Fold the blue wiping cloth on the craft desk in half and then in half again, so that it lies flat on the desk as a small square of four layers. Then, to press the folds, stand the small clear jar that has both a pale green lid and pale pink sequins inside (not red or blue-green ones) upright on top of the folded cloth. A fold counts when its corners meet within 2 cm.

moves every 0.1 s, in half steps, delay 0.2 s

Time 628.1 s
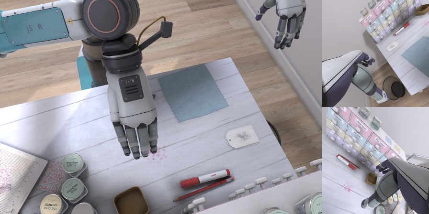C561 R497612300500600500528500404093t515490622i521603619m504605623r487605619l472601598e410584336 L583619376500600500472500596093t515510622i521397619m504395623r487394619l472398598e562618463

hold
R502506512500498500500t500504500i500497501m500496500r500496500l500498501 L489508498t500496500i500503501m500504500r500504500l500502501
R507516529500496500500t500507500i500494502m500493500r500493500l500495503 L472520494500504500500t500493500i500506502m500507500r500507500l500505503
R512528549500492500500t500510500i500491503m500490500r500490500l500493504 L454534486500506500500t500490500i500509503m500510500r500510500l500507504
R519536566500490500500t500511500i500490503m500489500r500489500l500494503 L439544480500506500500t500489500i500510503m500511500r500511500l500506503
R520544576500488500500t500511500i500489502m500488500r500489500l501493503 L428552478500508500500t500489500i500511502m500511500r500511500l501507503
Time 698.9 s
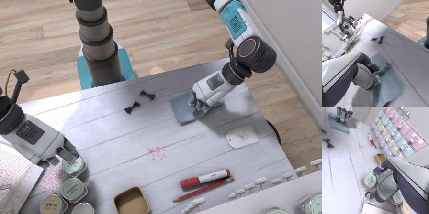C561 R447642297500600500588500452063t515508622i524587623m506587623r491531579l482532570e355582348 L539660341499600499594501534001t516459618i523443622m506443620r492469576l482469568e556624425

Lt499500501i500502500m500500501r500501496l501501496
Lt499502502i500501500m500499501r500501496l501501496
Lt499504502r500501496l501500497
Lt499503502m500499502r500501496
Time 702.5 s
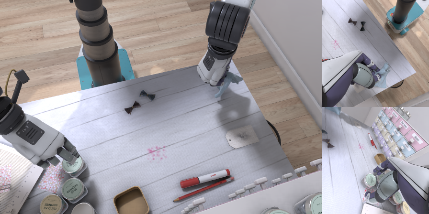C561 R447642297500600500588500452063t515508622i524587623m506587623r491531579l482532570e355582348 L552637353566571525566429524000t516460621i523446621m505448621r492471564l483469557e568599416

hold
hold
hold
hold
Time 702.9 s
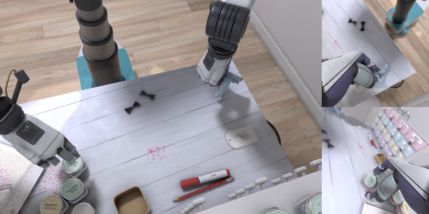C561 R447642297500600500588500452063t515508622i524587623m506587623r491531579l482532570e355582348 L552637353566571525566429524000t516460621i523446621m505448621r492471564l483469557e568599416

R507508495 L494516496e501496497
R515516490 L486532490498502501500e499496492
R518520487 L476532481e492504484
R517518489 L467524474497502499500
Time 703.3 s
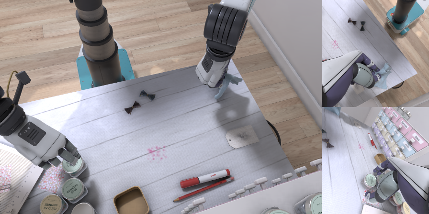C561 R448643296500600500588500452063t515508622i524587623m506587623r491531579l482532570e355582347 L551639352566571525566429524000t516460621i523446621m505448621r492471564l483469557e568598416

R515520490 L461516470495504498500
R512522493 L456510470496506500500
R507520495 L458510469496504500500
R501520497 L459512471494504502500
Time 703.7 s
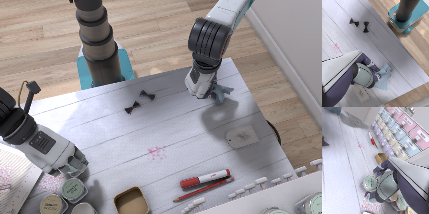C561 R452649294500600500588500452063t515508622i524587623m506587623r491531579l482532570e361586345 L542644345568571520567429524000t516460621i523446621m505448621r492471564l483469557e563601409

R500520500 L461516472489504511500
R501520502 L464520473488504520500
R501520502 L467524474488504524500
R500520500 L469526475487504522500
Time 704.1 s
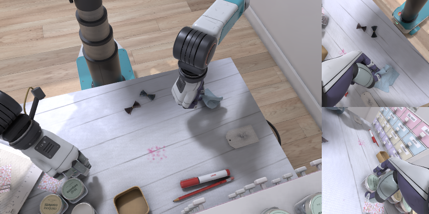C561 R452653293500600500588500452063t515508622i524587623m506587623r491531579l482532570e362588345 L533648339563577514572436526000t516460621i523446621m505448621r492471564l483469557e559604405

R500512500 L476524481491502516500
L480520486494500513500
L482520487495500510500
L483518489497500508500
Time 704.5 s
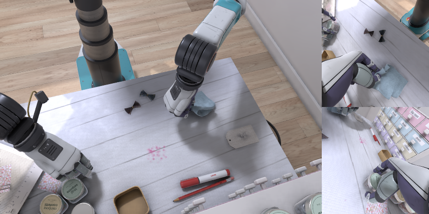C561 R452656293500600500588500452063t515508622i524587623m506587623r491531579l482532570e363589345 L528653334553584508580447529000t516460621i523446621m505448621r492471564l483469557e558607406

L491510493
hold
hold
hold
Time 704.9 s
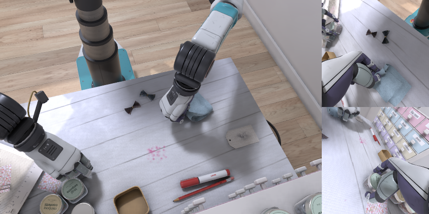C561 R452656293500600500588500452063t515508622i524587623m506587623r491531579l482532570e363589345 L525657332549587507582452530000t516460621i523446621m505448621r492471564l483469557e556610405

hold
L506486504503500490500
L512474508506500483500
L512468510507500480500
L516470513507500478500
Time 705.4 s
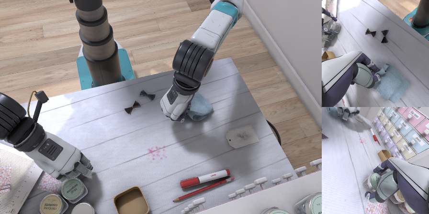C561 R453656293500600500588500452063t515508622i524587623m506587623r491531579l482532570e363589345 L526655332553584508580447529000t516460621i523446621m505448621r492471564l483469557e556609405

L519474516507500480500
L520478518508500482500
L519486516505500485500
L519494516503500490500
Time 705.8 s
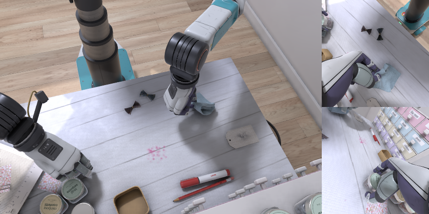C561 R452656293500600500588500452063t515508622i524587623m506587623r491531579l482532570e363589345 L530649336565575512571434526000t516460621i523446621m505448621r492471564l483469557e557605402

L512498510502500495500
hold
hold
L500498500
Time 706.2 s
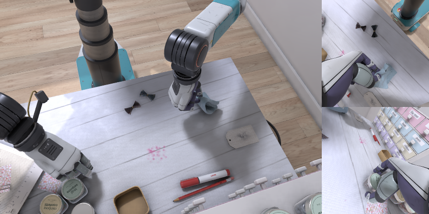C561 R452656293500600500588500452063t515508622i524587623m506587623r491531579l482532570e363589345 L533647338570570514567429524000t516460621i523446621m505448621r492471564l483469557e558604403

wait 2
L495490498496500512500
L492480497490500525500
L492476497489500532500
L492476497489500534500
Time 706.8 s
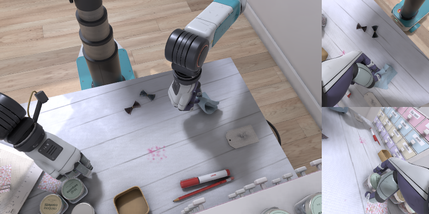C561 R452656293500600500588500452063t515508622i524587623m506587623r491531579l482532570e363589345 L533647338567573513569432525000t516460621i523446621m505448621r492471564l483469557e559604403

L492478495489500534500
L492478495487500533500
L489480494487500533500
L489482494489500534500
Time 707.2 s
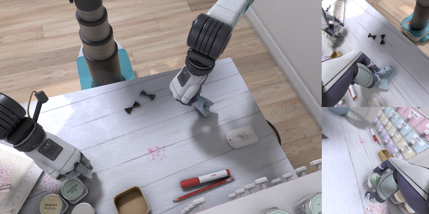C561 R452656293500600500588500452063t515508622i524587623m506587623r491531579l482532570e363589345 L530642337547588506584454530000t516460621i523446621m505448621r492471564l483469557e562604409

L492488495489500534500
L494490496487498533500
L494492496487498533500e510508531
L492494497489500534500
